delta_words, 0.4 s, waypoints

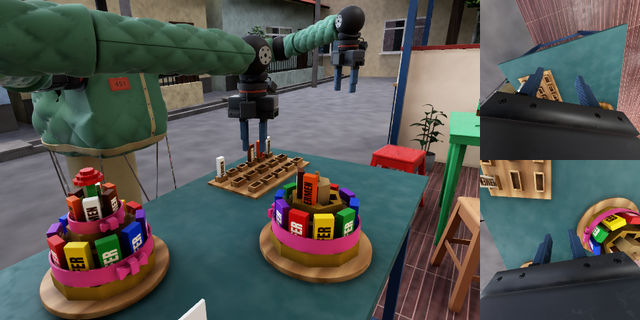R 26 214 687, 0 100 -1, 93 0 -37, 32. L 353 125 1026, 0 100 0, 38 0 -93, 62. Base. Camera 391, -1 34 94, 100 4 0

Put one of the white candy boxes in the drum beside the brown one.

R left 76 down 29 away 136 cw 11 L right 0 tipaway 0 B500500500
